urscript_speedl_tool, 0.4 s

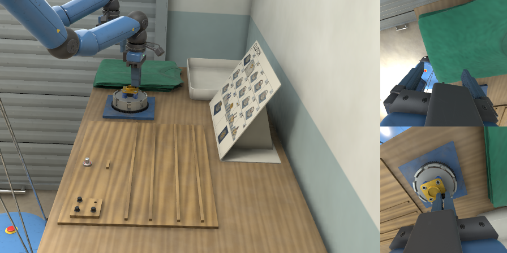R -150 677 1644, 0 100 0, 15 0 99, 9. L -278 640 1919, 0 100 0, 94 0 -35, 94. Base. Camera 777, 3 46 89, 100 -7 0

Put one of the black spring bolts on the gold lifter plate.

speedl(in_tool([0.000, -0.001, 0.000, 0.00, 0.00, 2.08]), a=5) # right
rq_move(254) # right
speedl(in_tool([0.000, 0.000, 0.000, 0.00, 0.00, 0.00]), a=5) # left
rq_move(0) # left
set_base([0.000, 0.000, 0.000])
